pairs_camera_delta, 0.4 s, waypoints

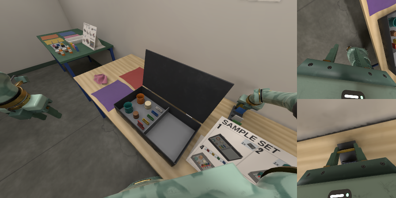R 675 53 712, 33 34 88, 73 50 -47, 45. L -406 71 411, -2 53 85, 99 -10 8, 50. Base. Head -12 48. Camera 614, 0 -67 -74

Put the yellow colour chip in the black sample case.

R: position x=-25 y=-75 z=-106 rotation rx=-0.1 ry=-1.6 rz=-1.4 grip=-6 | L: position x=+0 y=+0 z=+0
